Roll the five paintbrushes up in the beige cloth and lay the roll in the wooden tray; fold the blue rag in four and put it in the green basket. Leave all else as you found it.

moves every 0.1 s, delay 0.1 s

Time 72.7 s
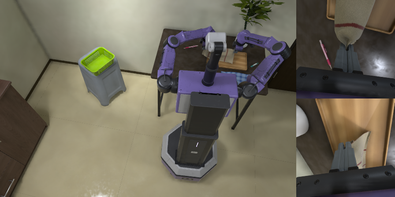C557 R669836569505596527481527406003e691749482 L609836581504596526481526405005e537768522

R536520510 L536520510
R518529499e509514500 L520530499
R505533488e507510499 L507534489
R497533480e507507497 L500533480500500499500
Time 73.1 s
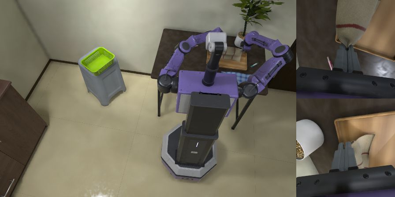C557 R683841574506594533483534407003e695754481 L624841585506594533482533407005e553777518

R494529474498500500500 L497529474498500500500
R492524471496500501500 L497524470496500500500
R492520470494500501500 L497520469494500501500
R492516471492500501500 L498517470492500501500
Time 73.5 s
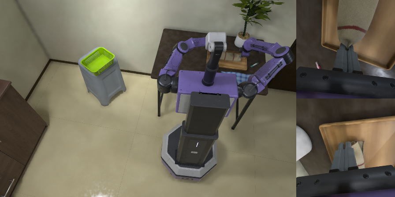C557 R682851567506595532483533407003e697756480 L623851578506595532483533407005e549778520

R493513474492500501500 L499513474492500502500
R494510478492500501500 L499510477492500501500
R495507484494500501500 L500506483494500501500
R497505489495500501500 L500504489
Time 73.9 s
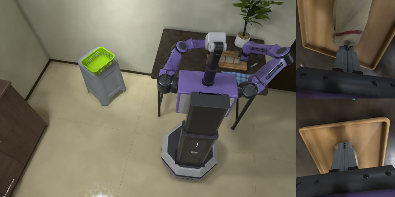C557 R680855559505597525482525405003e698755478 L622855569504597524482525405005e548779521

hold
L500502497498500500500
hold
hold
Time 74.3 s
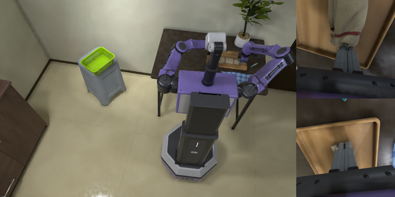C557 R679856556504598521482521404003e698755478 L622856567504598521482522404005e547779521

L501501500
hold
hold
hold
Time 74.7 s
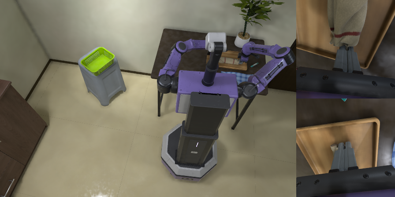C557 R679856556504598521482521404003e698755478 L622856566504598520482521404005e547779521

R500500500
hold
hold
hold
R500500500
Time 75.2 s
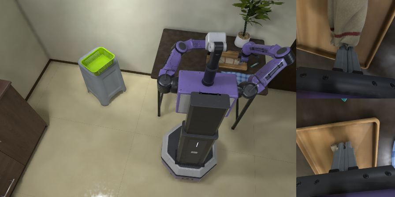C557 R679856556504598520482521404003e698755478 L622857566504598520482521404005e547779521

hold
hold
hold
R500500500
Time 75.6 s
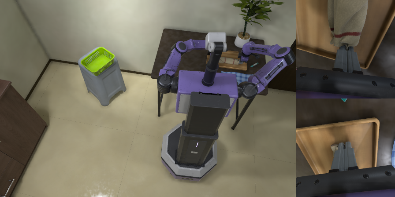C557 R679856556504598520482521404003e698755478 L622857567504598520482521404005e547779521

hold
hold
hold
hold
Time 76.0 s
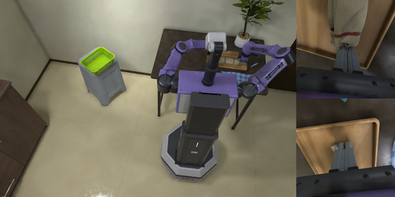C557 R679856556504598520482521404003e698755478 L622856567504598520482521404005e547779521

R500500500500500500532 L500500500500500500530
hold
hold
hold
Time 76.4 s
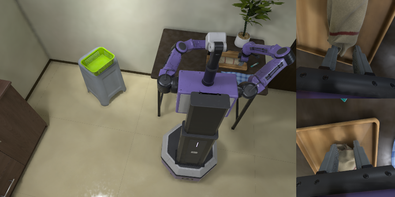C557 R679856556504598520482521404035e698755478 L622857566504598520482521404035e547779521

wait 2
R499498500 L500497500
R499495500 L500491500
R499486500 L500480500
R499473500 L500467500
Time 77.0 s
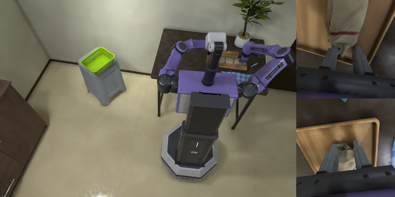C557 R679855556504598520482521404035e698755478 L622856567504598520482521404035e547778521

R499462499500499500500 L497457498
R499456498500498500500 L492453496
R497460491499491499500 L478459491499500501500
R494470481497480498500e513497476 L461470483498500501500
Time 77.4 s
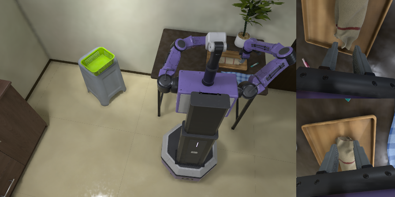C557 R679845556504598521482521404035e698751474 L622844566504598520482521404035e545772521

R490483469496467497525e519506473 L444482475496500501500
R487494459494456496500e523514471 L431491469496500501500
R485500453494448495500e523517471 L424496466495500501500
R484504449493445495500e522520472 L420499465495500501500
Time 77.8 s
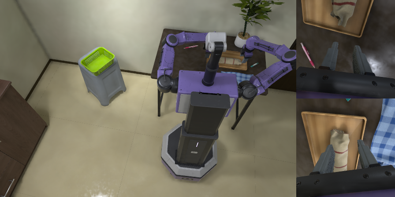C557 R676838548501598518511518402060e703751466 L607836561503598518482519403035e528763522

R484505447493443495500e520521472 L419499464494500501500
R484506447493443495500e517522475 L419500464494500501500
R485506448493444495500e515522477 L420499463494500501500
R486506449493445495500e513521478 L420499463494500502500
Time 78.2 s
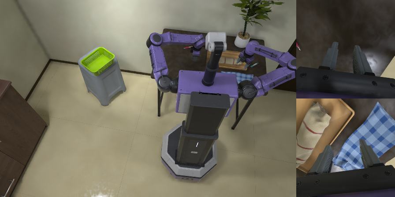C557 R671839532497599510566509426060e709758456 L581836551503599514482514403035e503759518

R488505455493452495500e510519484 L420500463494500502500
R491504465495462496500e507514487 L420500464494500502500
R494503477496475498500e504509493 L420500464495500501500
Re502504496 L419499464495500501500
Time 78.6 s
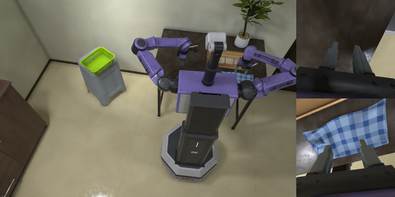C557 R666840517499600502596501471060e713764450 L556835540502600509481509402035e479759506

L421499464495500502500
L424499465494500502500
L434500469
L449501475495500501500
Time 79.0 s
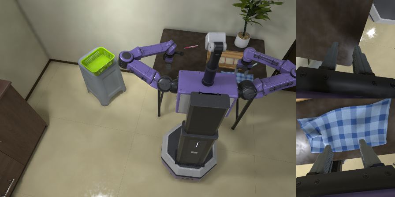C557 R665841514499600500598501482060e714765449 L530834530501600504481504402035e458768485

L467501483
hold
hold
hold
